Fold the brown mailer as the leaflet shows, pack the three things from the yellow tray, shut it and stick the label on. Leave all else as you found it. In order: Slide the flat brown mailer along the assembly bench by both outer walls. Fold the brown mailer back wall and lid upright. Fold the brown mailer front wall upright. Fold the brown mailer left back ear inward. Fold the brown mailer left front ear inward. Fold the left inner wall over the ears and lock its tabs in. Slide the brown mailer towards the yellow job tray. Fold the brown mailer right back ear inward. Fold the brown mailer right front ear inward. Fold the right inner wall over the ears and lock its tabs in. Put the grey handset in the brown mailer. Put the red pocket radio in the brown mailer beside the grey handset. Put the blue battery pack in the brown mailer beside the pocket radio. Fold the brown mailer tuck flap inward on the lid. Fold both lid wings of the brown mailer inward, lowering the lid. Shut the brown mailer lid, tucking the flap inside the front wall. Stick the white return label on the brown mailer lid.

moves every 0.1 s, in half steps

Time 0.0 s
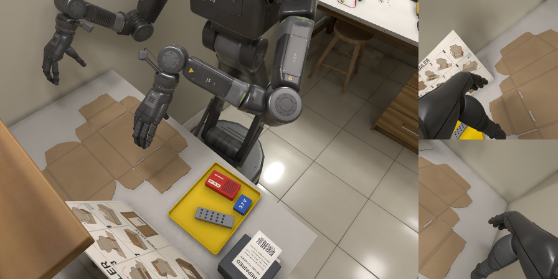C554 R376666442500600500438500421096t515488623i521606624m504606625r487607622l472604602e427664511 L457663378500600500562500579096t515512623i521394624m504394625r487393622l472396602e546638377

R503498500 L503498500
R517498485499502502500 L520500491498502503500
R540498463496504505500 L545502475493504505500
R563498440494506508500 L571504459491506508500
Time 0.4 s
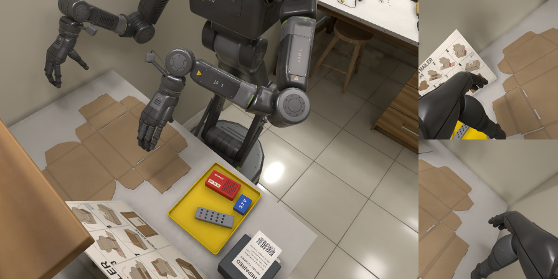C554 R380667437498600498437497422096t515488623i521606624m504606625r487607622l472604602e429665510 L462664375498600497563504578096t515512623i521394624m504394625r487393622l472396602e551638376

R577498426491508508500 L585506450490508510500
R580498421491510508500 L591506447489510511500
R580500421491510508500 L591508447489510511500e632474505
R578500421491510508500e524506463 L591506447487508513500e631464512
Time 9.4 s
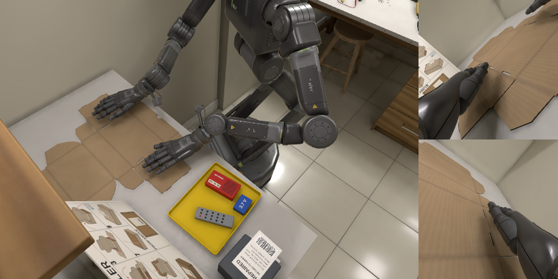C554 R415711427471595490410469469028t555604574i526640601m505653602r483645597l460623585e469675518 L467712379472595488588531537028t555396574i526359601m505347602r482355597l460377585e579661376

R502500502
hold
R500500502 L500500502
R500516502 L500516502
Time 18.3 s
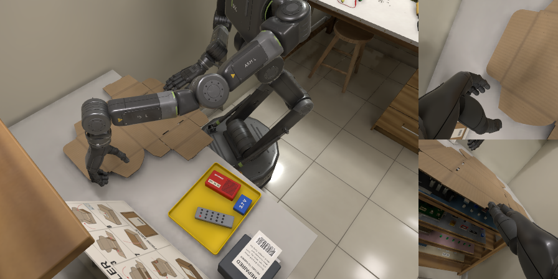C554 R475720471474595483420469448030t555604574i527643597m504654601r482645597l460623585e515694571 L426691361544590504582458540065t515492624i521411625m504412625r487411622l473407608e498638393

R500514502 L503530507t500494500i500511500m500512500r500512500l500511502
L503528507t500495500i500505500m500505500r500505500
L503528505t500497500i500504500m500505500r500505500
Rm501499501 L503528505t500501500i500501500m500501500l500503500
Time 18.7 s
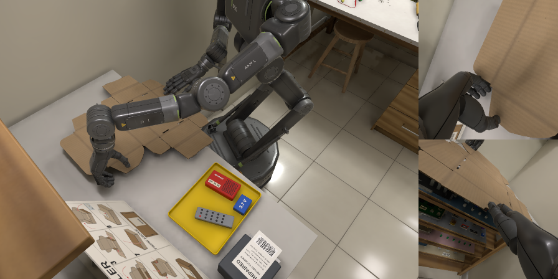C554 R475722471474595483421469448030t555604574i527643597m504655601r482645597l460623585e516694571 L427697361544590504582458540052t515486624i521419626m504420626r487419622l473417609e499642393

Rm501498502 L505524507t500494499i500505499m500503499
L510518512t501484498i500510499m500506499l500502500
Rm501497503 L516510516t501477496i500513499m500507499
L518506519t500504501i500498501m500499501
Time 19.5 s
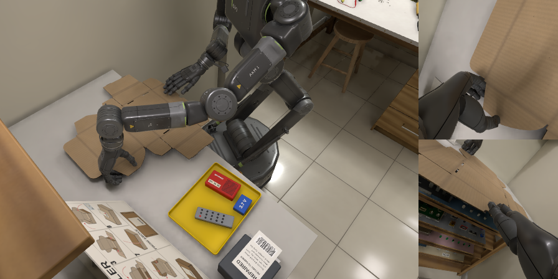C554 R475719471474595483420469448029t555604574i527643597m505652604r482645597l460623585e516694570 L431701365543590504582459540049t515486624i521422625m504422626r487422622l473419609e505650391

R481472481m500500499 Lt500498500
R460482456m500502498e463510448
R442492439e451510432 L500500502
R433494430m499501499e449508422 Li501499501
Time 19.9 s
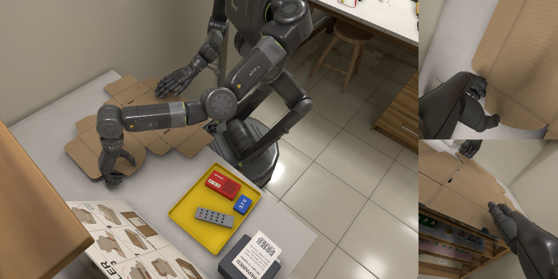C554 R466716461474595483420469448030t555604574i527643597m505653602r482645597l460623585e509696561 L430701365543590504582459540047t515484625i521422625m504422626r487422622l473419609e505649391

R442500437
R460510456
R479520479
R493526495
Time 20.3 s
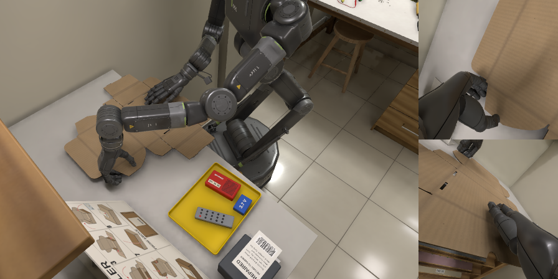C554 R458718453474595483420469448030t555604574i527643597m504654601r482645597l460623585e503696551 L430701365543590504582459540047t515484625i521423626m504422626r487422622l473419609e505650391

R500528502
R501534504m501499502r500499501
R501534504m501497504r501499502
Ri500498502m501496505r501499502
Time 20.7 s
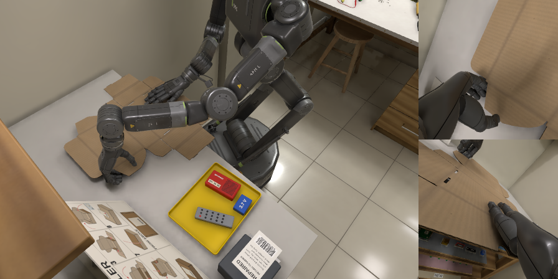C554 R458721453470593480422464449034t555604574i527647592m504658596r482648593l460624584e505697552 L431701366543590504582459540048t515484625i521421626m504422626r487422622l473419609e505650391

Rt501500500i500496506l500499500
Ri500495507r501496506l500499501
Rm501494508l500498502
Ri500495506m501493508r501495507 L506490503504500501500i501500500
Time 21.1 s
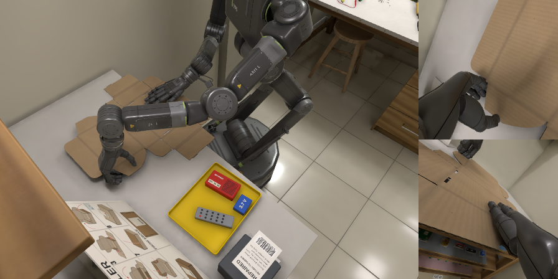C554 R458721453470593480422464449033t555604574i527647593m504658596r482649593l460624583e505697552 L431701366543590504582459540048t515484625i521421626m504422626r487422622l473419609e505650391

Rt500499501m501492509l500498503 L519464507509498507500e535508471
Ri500495506m501492509r500495506l500498503 L531440511514498514500e557512456
Ri500494508m501491510r500495506 L540430516516500518500i500504500
Rt499500501i500493508r500495506 L544428520519502523500i500505499
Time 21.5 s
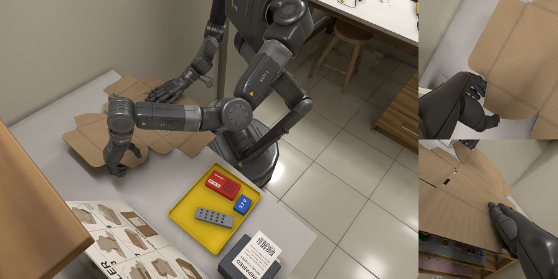C554 R458721453469593480422463449033t555604574i527646594m504656598r482647595l459623585e506696552 L437689368533594513586465538049t515484625i521418626m504422626r487422622l473419609e515652384

Rt502499501i501494507m501491510l500499501 L547432525518506527500i500506499
Rt501500500r501495506l501499501 L549438527518508529500i500507499
Ri501494507m501491510r501495506 L548446529518512531500
Ri500493507l501499501 L548452533517516533500i500507500
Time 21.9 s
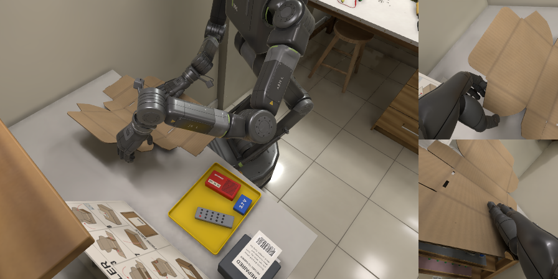C554 R458721453469593479422462449032t556604575i527645595m504655599r482647595l460623585e506696553 L447677374513596524594481528047t515484625i521421625m504422626r487422622l473419609e531658377

Ri500492508m501490511r501494506l501498501 L545462537516518531500
L545468541514520530500
Ri500492508m501489511r501494506 L544476543514520530500i501503500
Ri500492508m501489512r501492507l500501500 L546484547512522530500
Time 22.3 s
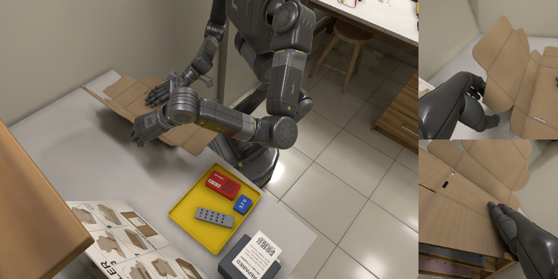C554 R458721452469593479422462449030t556604575i527644596m505654600r482645596l461621586e506696553 L456671383495594533599501514046t515484625i521425625m504422626r487422622l473419609e548663376

Ri500492508 L545492553510522530500i501501501
Ri500492509r501492507l500500501 L544502559508524529500
Ri500493508m501489511l499500500 L543512565504526529500i500501500
Ri500492508m501489511r501492508l500500499 L539522566500528526500i500501500
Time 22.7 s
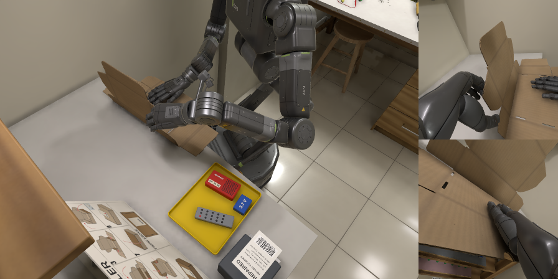C554 R458720452468593479423462449030t556604575i527643597m504654601r482644597l460622586e505696553 L466671395481590538597522497046t515484625i521424626m504422626r487422622l473419609e563670381

R501528506 L535532568495528523500
Ri500493507m501489511 L527540563487526520500i500499500
Rr501494507 L520548559481524518500
L513552552476522513500
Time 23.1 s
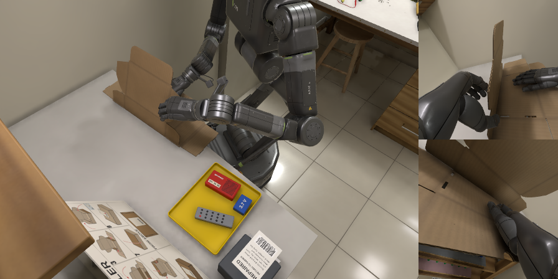C554 R458720452468592479423462449030t556604575i527643597m505654602r482644597l460622585e505696553 L472680408474591533591535477047t515484625i521423626m504422626r487422622l473419609e574677389

Rl500500501 L504554543471518508500e515518524
Rr501493508 L495556532467514501500
L487556522467512493500i500497500
Rr501494507 L482550512467508487500i500497500
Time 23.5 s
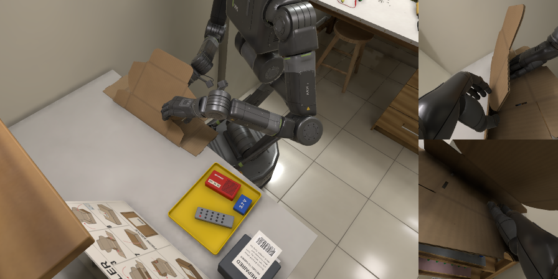C554 R458720453468592479423462449030t556604575i527643597m505654602r483645598l460623586e505697552 L471691413476596514588527460047t515484625i521422625m504422626r487422622l473419609e575679392

Rm500488511 L483540506473504488500
Rl500500499 L490530503481502491500i501500500
Rr501494506
Rm500488512 L498514502
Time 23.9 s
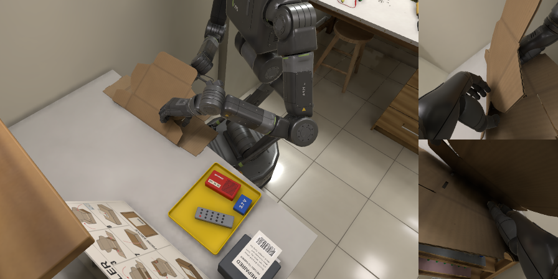C554 R458720452468592479423462449030t556604575i527643597m504654601r482645598l460622585e505697552 L470694413479598503588520457049t515484625i520419625m504422626r487422622l473419609e571679391

L498514502499500494500i502504501
hold
Li502505501
Ri500494507l500500501 L503514507i502506500
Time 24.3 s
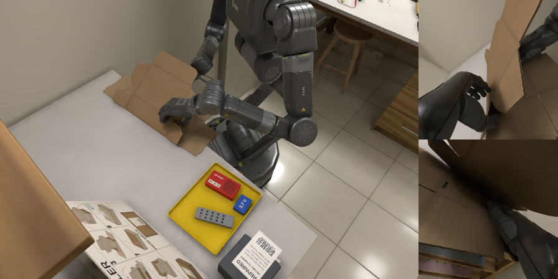C554 R458720452468592479423462449030t556604575i527643597m504654601r482645598l460622585e505697552 L469694412479598503588520457048t515484625i520419626m504422626r487422622l473419609e570679391

L508514511499496494500i503506500
L512512516501492494500i503507500
L516512518501492494500
Ri500494506r501494506 L516512518501494496500i503509500
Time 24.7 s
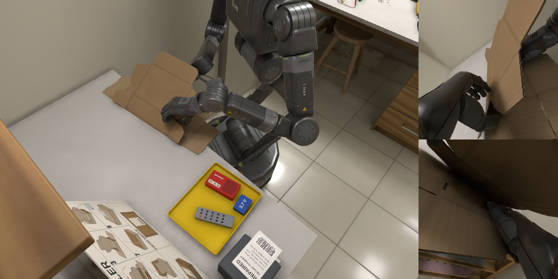C554 R458720453468592479423462450030t556604575i527643597m504654602r482645598l460623586e506697553 L471695414479598502590520462049t515484625i520418626m504422626r487422622l473419609e573680393

Ri500495506m500487512l500500499 Li504510499
Li504511499
Ri500495505 Li504512499
Ri500491509m500488512r501495506 Li503512499
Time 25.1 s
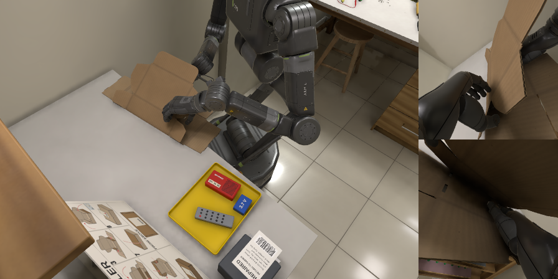C554 R458720453468592478423461450029t556604575i526643598m504653602r482644598l460622585e506697553 L472695415478598501591521464049t515484625i521419626m504422626r487422622l473419609e574681394

Ri500495505m500488512
Rr501496505 Li503513499
Ri500496503l500500501 L505510509499502494500i503513498
Ri501496503m501489511 L508510513501498494500i503514498
Ri501496502m501490510r502496504 L512510516501496494500i502514498
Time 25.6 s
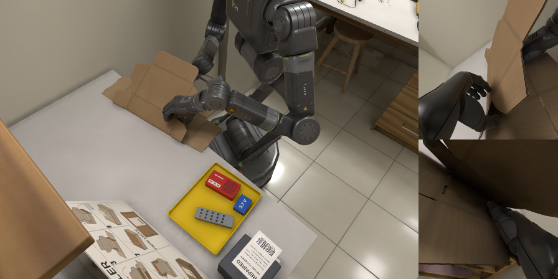C554 R458720452468592478423461450028t556604575i526642599m504652603r482644599l460623585e506697553 L472695415479598501591520465048t515484625i522420625m504422626r487422622l473419609e574681394

L514512516501496494500i501514498
Ri500496502m500490510r502496503 L512512516501496494500
Ri500495503r501496503
Ri500498502l500500499 L505510505i501514499
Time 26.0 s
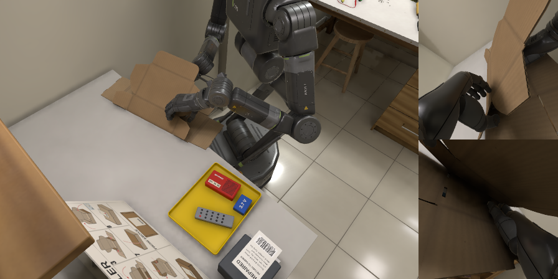C554 R458721453468592478423461450029t556604575i527642597m505654602r483644598l460623586e506697553 L474695417479598500593521469048t515484625i521421625m504422626r487422622l473419609e576683396

Ri500499501m499490510r501495505
Ri500500501r501497504 Li501515499
Li501515498
Rm498489511 Li501516498
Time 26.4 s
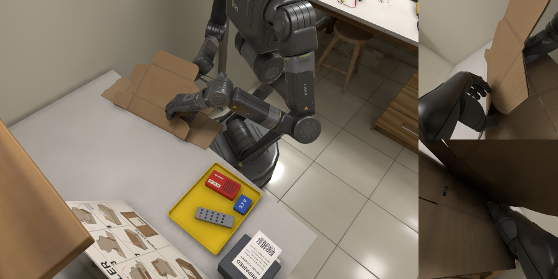C554 R458721453468592479423462449031t556604575i527644595m505655600r482646596l460622585e506697553 L474695417479598500593520469048t515484625i521421626m504422626r487422622l473419609e576682396

Ri500497504m498488512r501495506
Li501516497
Ri500496505m498487513r501494507
Ri500496505 Li501516497
Ri500495506m498487513
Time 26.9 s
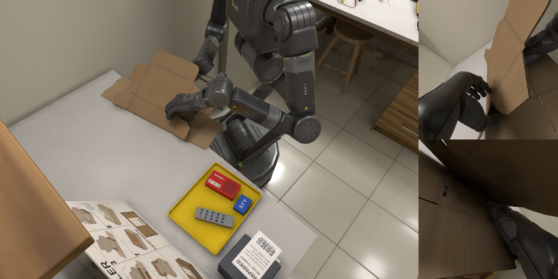C554 R458721453468592479423461449030t556604575i527644596m505654601r482645597l460623585e506697553 L474695417479598500593521469047t515484625i521423625m504422626r487422622l473419609e576682396

Ri500494507m498487513
hold
Rm498487513
hold
Rm498487512
Rr502495505
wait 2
Ri500496505
Li501514498
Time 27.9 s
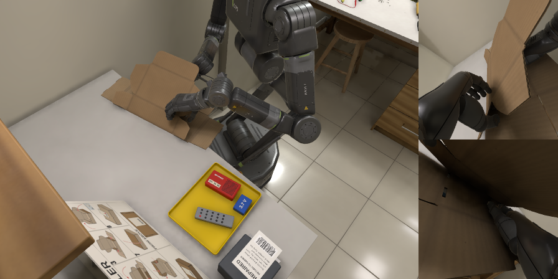C554 R458720453468592478423461449030t556604575i527643597m504653602r482644598l460623585e506697553 L474695417479598500593520469047t515484625i521423625m504422626r487422622l473419609e576682396

hold
Ri500495505
Ri500494506r502496504
Ri500495505
Ri500496504m498488512
hold
Rr502496505 L504504501503500490500
L503488494510496485500
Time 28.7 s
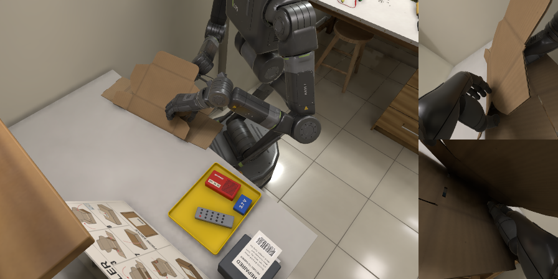C554 R458721453468592478423461449030t556604575i527643597m505654602r482645597l460623585e506697553 L474694417480598501593520470046t515484625i521423625m504422626r487422622l473419609e575682396

Rr502496505 L499472482517492482500i501513498
L496460469523488481500i501507499
L492454454527482484500i500501500
L490454444526478488500i500495501e479486481
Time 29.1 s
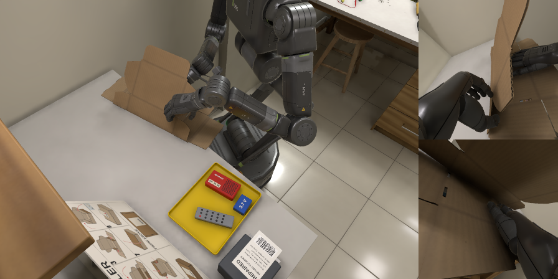C554 R458721453468592479423461449030t556604575i527644597m504654601r482645597l460623585e506697553 L475687412491598515597512481041t515484625i522435624m504422626r487422622l473419609e569680391

L489460434524476489500i500492501e482486483
Rm498487513r502496504 L489466426520474489500i499491501e485484478
L498472419512472488500i499492501e494480475
L516480415504470488500
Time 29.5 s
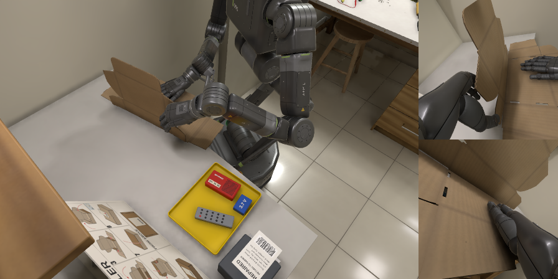C554 R458721453468592479423461449030t556604575i527644597m504654601r482645597l460623585e506697553 L474680398494596527600506500045t515484625i521425625m504422626r487422622l473419609e566676387

L529486423497472490500
Rr502496505 L531492440495478491500
L524496459495486493500
L509498481
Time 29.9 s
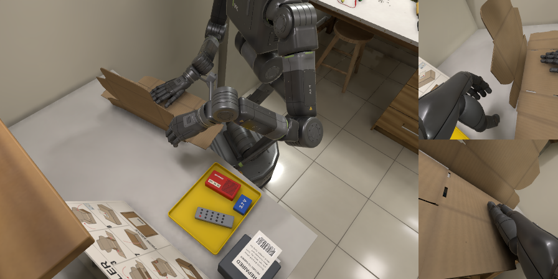C554 R458721453468592479423461449030t556604575i527644597m504654602r482645597l460623585e506697553 L481678384496597525599500516047t515484625i521423626m504422626r487422622l473419609e571672383

Rm498487512r502496504 L499500496
hold
Rm498486512
Rm498486513r502496504
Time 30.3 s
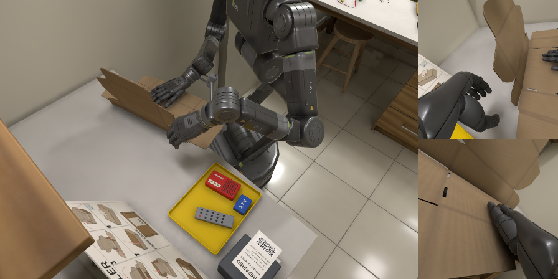C554 R458721452468592479423461449030t556604575i527644597m504653601r482645597l460623585e506697553 L481678384496597524599500517047t515484625i521423626m504422626r487422622l473419609e572672383

hold
Rm498485514 L494502499
L492502499
Rr501495505
hold
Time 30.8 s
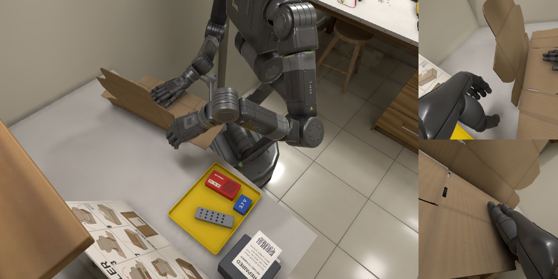C554 R458721452468592479423461449030t556604575i527643597m504653601r482645597l460623585e506697553 L481678384496597524599500517047t515484625i521423626m504422626r487422622l473419609e571672383

hold
R494522497510504485500m498485515r502496505 L485500494500502500500
R489520490510508485500 L474500486500506500500
R488520486510510483500 L464500481500510500500
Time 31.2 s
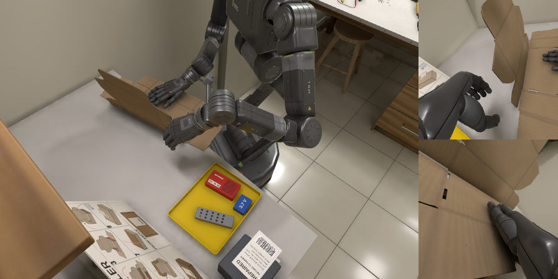C554 R458720451468592480422462451029t556604575i526643598m504653603r482644598l460623585e506697550 L478678382496597524599500515047t515484625i521423626m504422626r487422622l473419609e569671382

R490522486508512485500i501496504m499486513 L463500478500512500500
R490522486508512485500 L461500476500512500500
R490522486508512485500m499487512 L459500476500512500500
R490524486508512485500 L457500478500512500500
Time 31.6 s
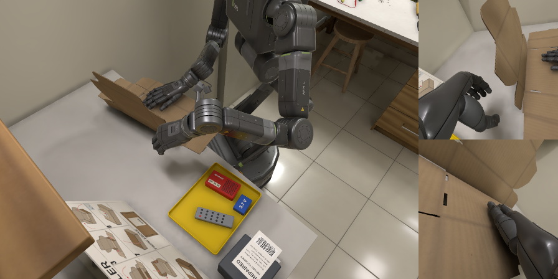C554 R456720447467593482417462458029t556604575i526642598m504652603r483644599l460623585e507697544 L470678377499597525600500505047t515484625i521423626m504422626r487422622l473419609e561669379

R490524488508512487500r501497503 L458500480500510500500
R491524491508512487500 L464500483500510500500
R491524493508510485500i501498503m499488511r501498502 L470500486498508500500
L481500491
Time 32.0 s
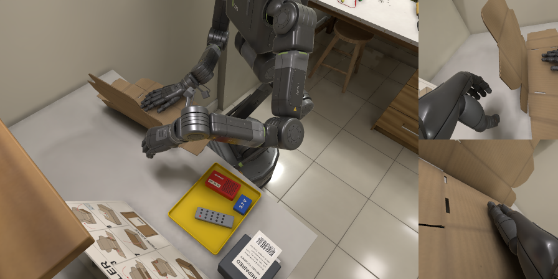C554 R455720444465593485415462464029t556604575i527642598m503653603r483644598l460623585e508697538 L464678374500597525600500499047t515484625i521423626m504422626r487422622l473419609e553667378

Ri501498502m500488511
Ri501498502 L496500499500500500500
Rr501498502
R497522504
R497520504 L497500504500498500500
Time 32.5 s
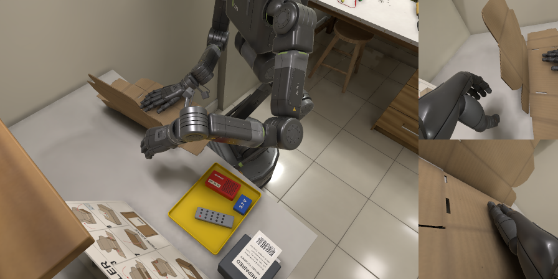C554 R454720444466593485414463464030t556604575i527643597m504653602r483645597l460623585e508697537 L464678373500597524600500498047t515484625i521423626m504422626r487422622l473419609e553666378

R497506504m500488512e489498492 L508496513495492503500
R497490504r500498503 L521490525489486508500
R497476506i500498502r500498503 L531486537482482512500
R499464510503496490500i499501499m500491508r499501499 L536482544480480513500e562524521
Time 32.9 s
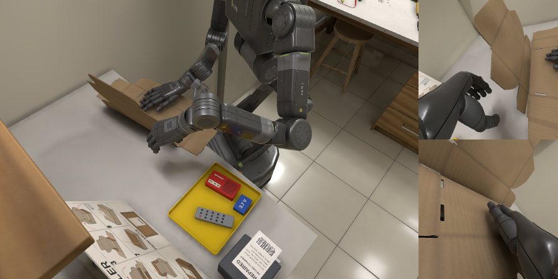C554 R454716445469594487413467463025t556604575i528641600m504646610r483643600l460623585e507697536 L468676378492599515599507508047t515484625i521423626m504422626r487422622l473419609e561669379

R503456525503484492500i499502498m500492507r499502498 L540482548480478515500
R504450541503474496500i499502498m500501499 L540482548480476515500
R504446553500466498500m500508493l500500501 L538482548478476515500
R506446553500464498500m500509492r500500499 L536482546480478513500
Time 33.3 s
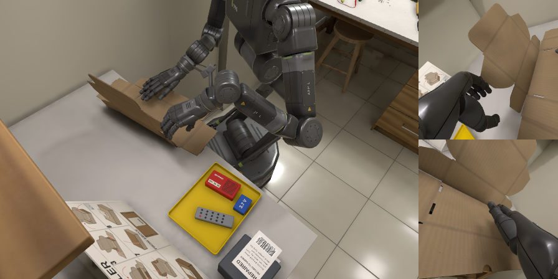C554 R456706453474595482421468447026t556604575i526643597m504647609r482645598l460623585e502696545 L476672387479598497595521523047t515484625i521423626m504422626r487422622l473419609e572674385

R506456543500470498500m500508492r500501499e457486562 L529486537484482510500
R503466533500478500500i500500499m500505495r500500499e463486547 L523490525489486508500
R501482518500488500500 L510494514
R499494506
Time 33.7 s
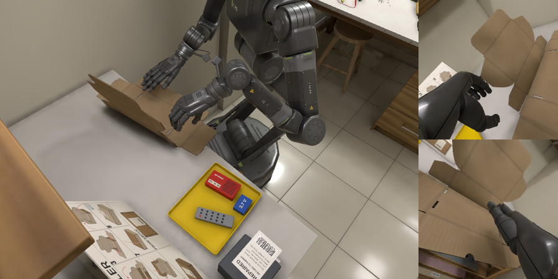C554 R457700458476595479430468436030t556604575i526643597m504654602r482645597l460623586e495694556 L480670391475596489592528529047t515484625i521423626m504422626r487422622l473419609e576677390

Rm500501498l500500499
Rm500502498
Rm500501498
Rm500499501 L500500502498500500500
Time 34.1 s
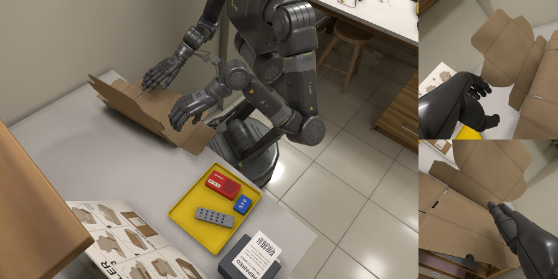C554 R457700458477595479429469437030t556604575i526643597m504655601r482645597l460622585e495694556 L480670391475596489592527529047t515484625i521423626m504422626r487422622l473419609e576677389

R496500501
R496502501 L498498502
hold
hold
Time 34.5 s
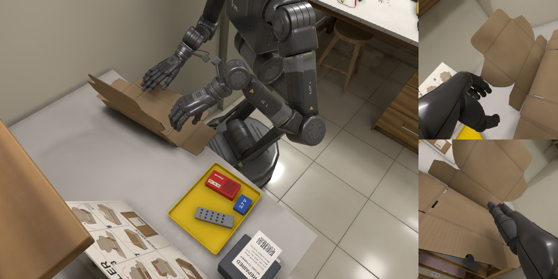C554 R456700458477595479429469437030t556604575i526643597m504653602r482645597l460623585e495694556 L480670391475596488592528529047t515484625i521423626m504422626r487422622l473419609e576677389

hold
B497503504
B488510515
R500498500 B475520530
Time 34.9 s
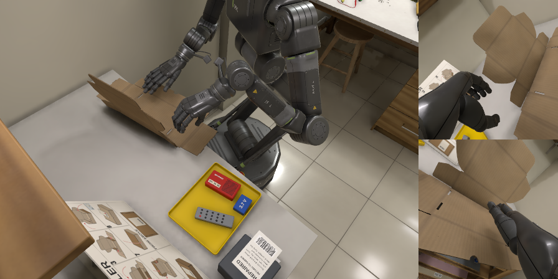C554 R458701456477595479430469436030t556604575i526643597m504653602r482645597l460623585e496694554 L483670390476596488591527530047t515484625i521423626m504422626r487422622l473419609e580677389

B464528543
B458533550
B457533550
B463529544
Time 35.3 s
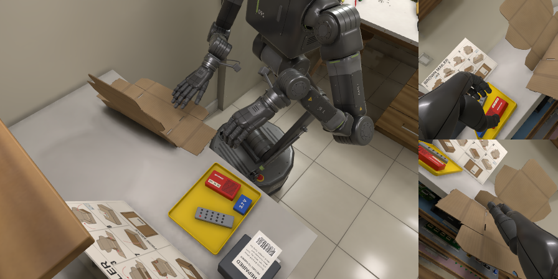C554 R490700438480595476441469426030t556604575i526643597m504653602r482645597l460623585e509694542 L525670375477596484585528544047t515484625i521422626m504422626r487422622l473419609e614677390

B473520532
B486510517
hold
hold
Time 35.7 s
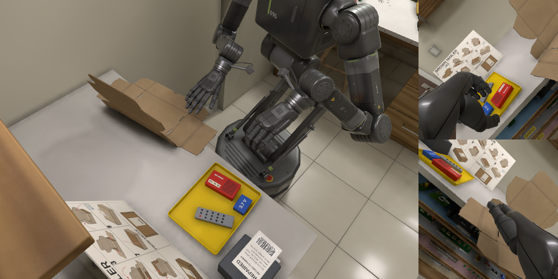C554 R497700434481595475444469423030t556604575i526643597m504653602r482645597l460623585e515694538 L535670374478596483584528547047t515484625i521422626m504422626r487422622l473419609e628677392

hold
R505496498500498500500
hold
R504498501
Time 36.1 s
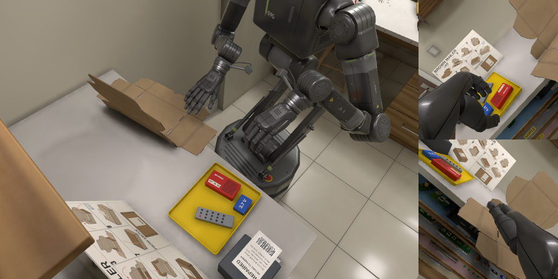C554 R497700434482595475445469423030t556604575i526643597m504653602r482645597l460623585e514694538 L535670373478596483584528548047t515484625i521422626m504422626r487422622l473419609e629677392

hold
hold
hold
hold
Ri500499502
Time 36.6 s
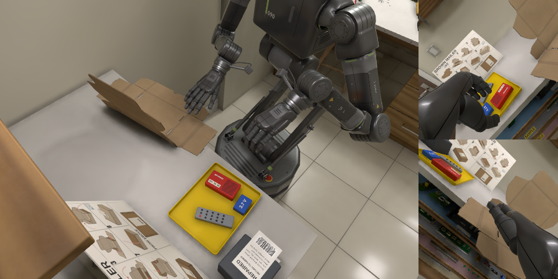C554 R497700434482595475445469423030t556604575i526643597m504653602r482645597l460623585e515694538 L535670373478596483584528547047t515484625i521422626m504422626r487422622l473419609e629677392

Rt501495504i495484516m500487511r500497504l500500501
Rt499483511i490454530m499447524r502468521l500490509
Rt491469513i492422527m501405503r505418514l507449519
Rt478458507i496423513m502408463r507402475l515421495
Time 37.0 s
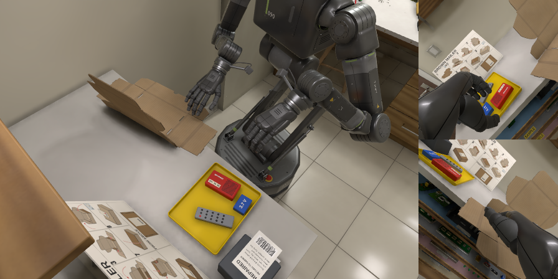C554 R497700434482595475445469423000t553589586i517601625m504599625r484609619l462607597e515694538 L535670373478596483584528547047t515484625i521422626m504422626r487422622l473419609e629677392

Rt469457495i499452501m502444453r506432451l515432468
Rt477470495i500481497r503474458l515467461
Rt487485495i500497499m501497491l507494478
Ri500498499m501500494r500499493l502499492
